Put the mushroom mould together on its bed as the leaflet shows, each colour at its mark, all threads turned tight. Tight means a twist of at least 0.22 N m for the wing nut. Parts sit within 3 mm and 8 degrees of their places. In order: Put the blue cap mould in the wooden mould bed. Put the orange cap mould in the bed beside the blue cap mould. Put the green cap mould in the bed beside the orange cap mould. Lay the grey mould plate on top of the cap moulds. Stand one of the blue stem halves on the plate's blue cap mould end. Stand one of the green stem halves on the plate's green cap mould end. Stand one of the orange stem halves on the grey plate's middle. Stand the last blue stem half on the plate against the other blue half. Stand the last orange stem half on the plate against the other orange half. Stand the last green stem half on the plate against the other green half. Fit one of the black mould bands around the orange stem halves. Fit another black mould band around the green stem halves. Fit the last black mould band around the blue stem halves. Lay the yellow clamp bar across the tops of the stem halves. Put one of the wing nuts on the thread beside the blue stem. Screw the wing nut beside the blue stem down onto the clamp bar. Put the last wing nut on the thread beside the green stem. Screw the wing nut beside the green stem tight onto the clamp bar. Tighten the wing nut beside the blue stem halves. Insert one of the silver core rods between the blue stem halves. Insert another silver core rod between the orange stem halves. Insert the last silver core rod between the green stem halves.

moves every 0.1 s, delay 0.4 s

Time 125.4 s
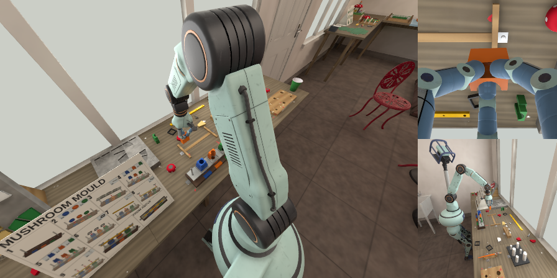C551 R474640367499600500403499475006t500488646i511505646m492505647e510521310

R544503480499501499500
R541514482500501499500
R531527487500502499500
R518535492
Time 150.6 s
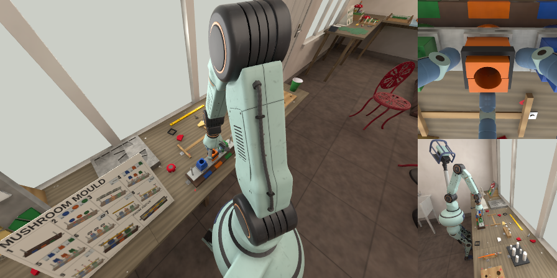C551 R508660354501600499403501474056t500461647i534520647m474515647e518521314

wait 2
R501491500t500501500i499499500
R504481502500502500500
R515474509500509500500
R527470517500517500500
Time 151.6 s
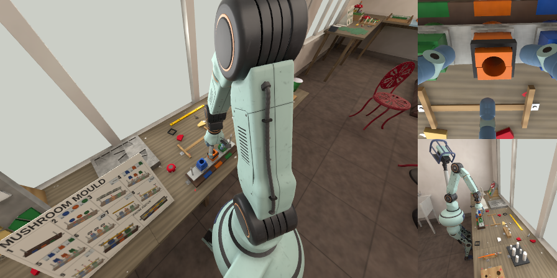C551 R511653356501600499402501480070t500457647i537521647m463522647e522518310

R550493532501532499500
R550500532501532499500
R549508532501531500500
R547514531501530500500
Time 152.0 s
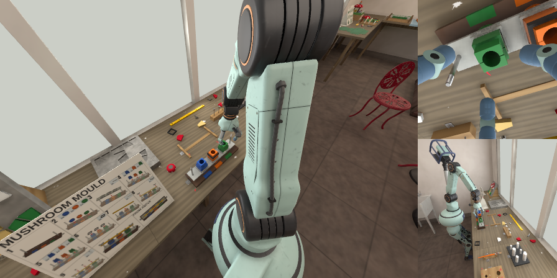C551 R529642368501600498402501520070t500457647i537521647m463522647e529516309

R547519530501530499500
R546522529501529499500
R545525529501528500500
R544527529501528500500
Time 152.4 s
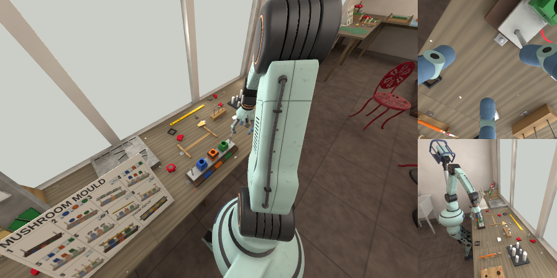C551 R550642382500600499422501563070t500457647i537521647m463522647e538521319

R540527526501526499500
R536526523501523499500
R526521517501517500500
R517515512501511500500
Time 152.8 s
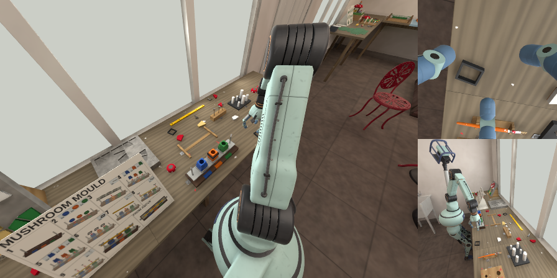C551 R570651395499600499457501590070t500457647i537521647m463522647e549532333

R508507506501506499500
hold
R499500500
hold
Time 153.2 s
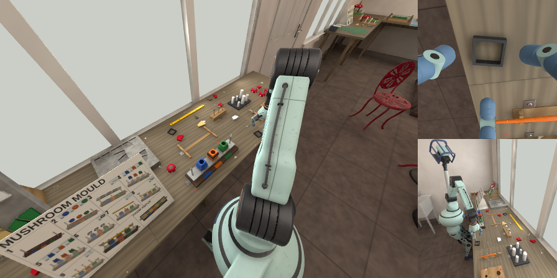C551 R585662405499600499490501600070t500457647i537521647m463522647e559545342

R500502500
R500507500
R499514500
R499519500
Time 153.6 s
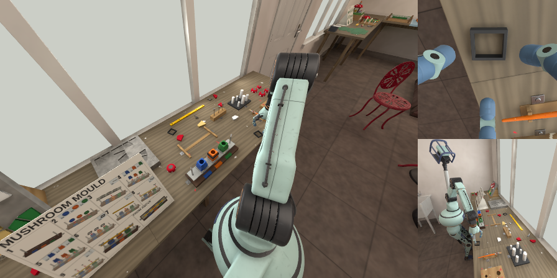C551 R588663407500600500496500600070t500457647i537521647m463522647e560547344

R499521500
R500519500
R500518500
R500515500
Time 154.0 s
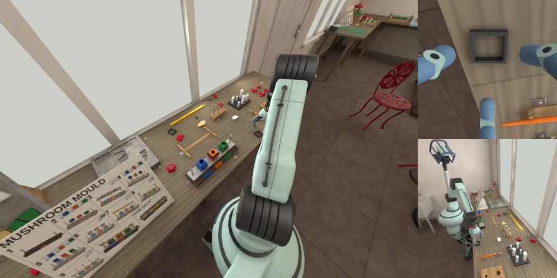C551 R587667407500600500496500600070t500457647i537521647m463522647e560549345

R500514500
R500508500
hold
R500500500
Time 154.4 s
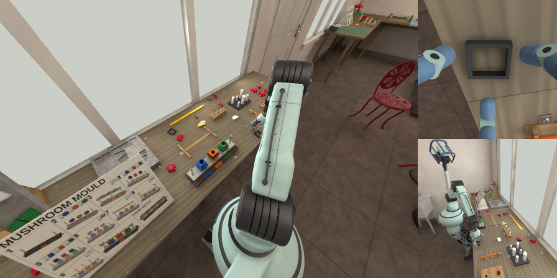C551 R587675407500600500495500600070t500457647i537521647m463522647e561554348

hold
Rt500509500i492496500m509494500
Rm514492500
Rm514492500
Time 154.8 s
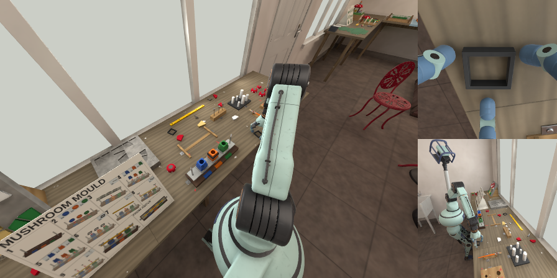C551 R587679407500600500495500600070t500457647i537521647m463522647e562556349

hold
Rt500503500i496496499
Rt500505499i494495498m505497499
Rt500506499i493494497m507496498
Rt500507498i491493496m509495497
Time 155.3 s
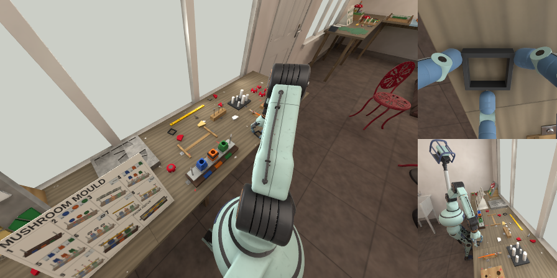C551 R587679407500600500496500600052t500465647i531519647m474515647e562556349

Rt500508497i491492496m510494496
Ri490492496m511493496
hold
hold
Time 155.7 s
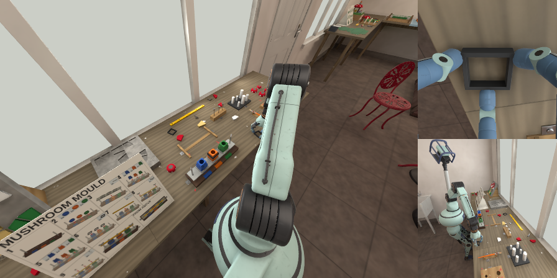C551 R587679407500600500496500600049t500465647i531518647m477513647e562556349

R498490499500499500500
R494478497500496500500
R486466492500489500500
R477458486499481500500
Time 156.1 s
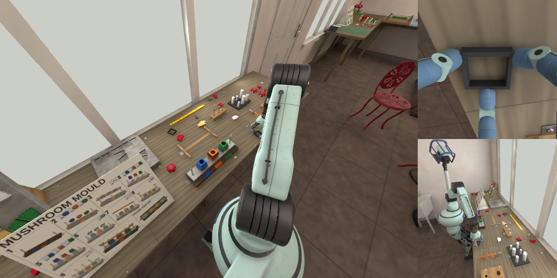C551 R587679407500600500496500600048t500465647i531516646m478512647e562556349

R468454482499475500500
R463455479500471500500
R459464476499468500500
R456471475499465500500
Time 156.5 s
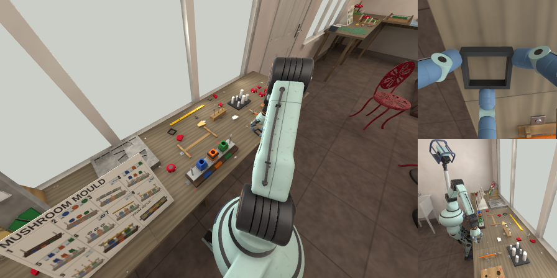C551 R584670405500600500487500599048t500464647i531516646m478512647e559549345

R455477475499465500500
R455479475499465500500
R455481474499464500500
R455483474499464500500
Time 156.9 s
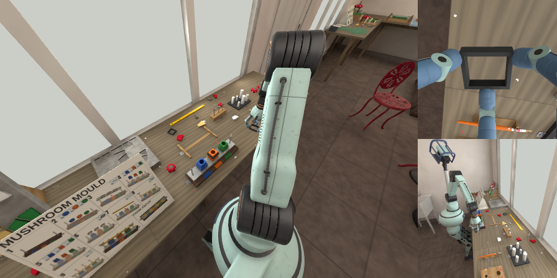C551 R569652396500600501448500585048t500464647i531516646m478512647e548532333

R455489475499465501500
R456499475499466501500
R459515477499468500500
R464529480499472500500
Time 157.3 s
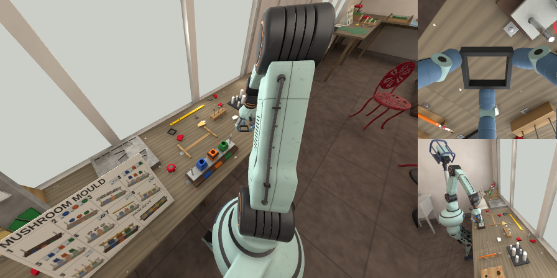C551 R550642384501600500411500546048t500464647i531516646m478512647e537522320

R475529486500480501500
R485522492500488501500
R493512496
R498505499500498500500
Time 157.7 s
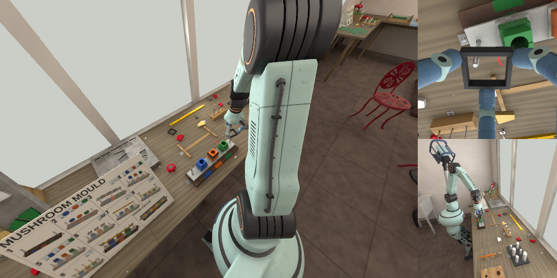C551 R531642373501600500400501497048t500464647i531516646m478512647e530518312

R500501500
hold
hold
R500501500500501501500
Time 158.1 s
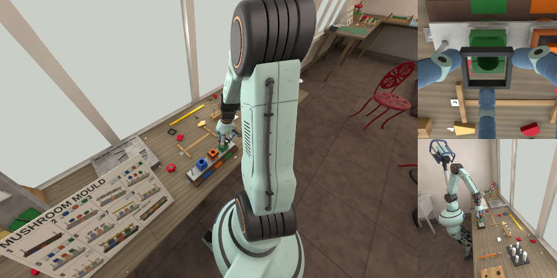C551 R523652369500600500403500476048t500464647i531516646m478512647e526520316

R499503500
R499505500501501501500
R500506500
R500506500501500500500
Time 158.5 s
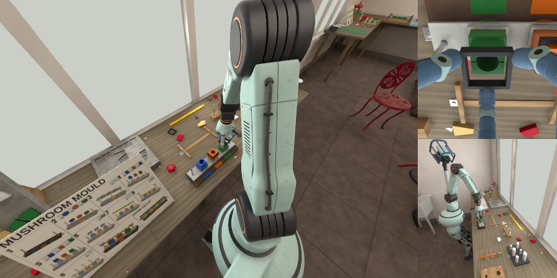C551 R523652369500600500403500475048t500464647i531516646m478512647e526520316

R500505501
R500505500
R500506500
R500506500
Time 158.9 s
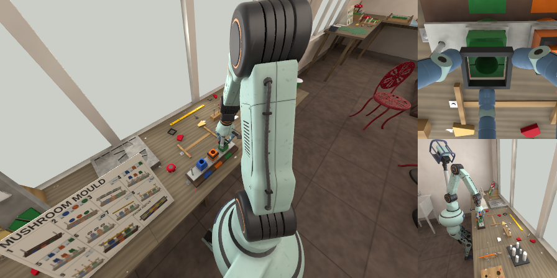C551 R523654369499600501403499476048t500464647i531516646m478512647e526521317

R500506500
R500506500
R500506500
R500505500
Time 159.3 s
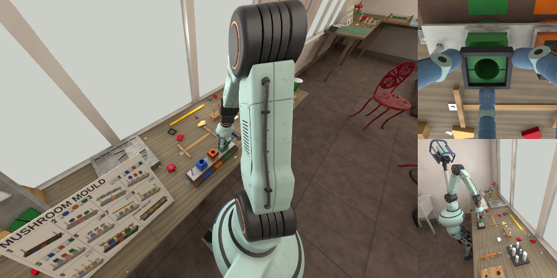C551 R523657369499600502403500476048t500464647i531516646m478512647e526522319

R500505500
R500504500
hold
hold
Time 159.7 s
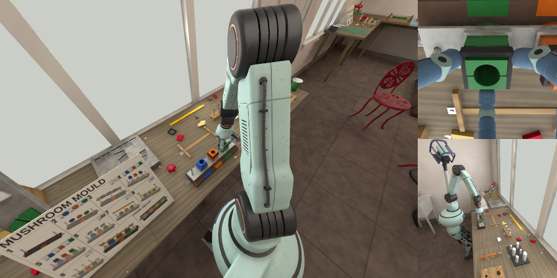C551 R523659369499600502403500476048t500464647i531516646m478512647e526523321

Rt500501500i499501500m500500499
Ri499500500m501500500
R500500500t500499500i501500500m499501500
Rt500497500i503501500m498501500
Rt500493500i506503500m493504500
Rt500490500i508505500m484509499
Rt500495500i504503500m487508500
Rt500500499i501501500
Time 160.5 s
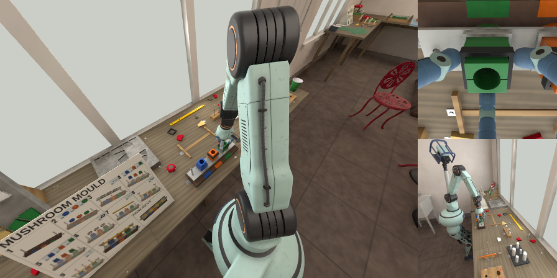C551 R523660369499600502403500476051t500463647i532517646m477513647e526524322

Rt500502500i499500500
hold
hold
hold
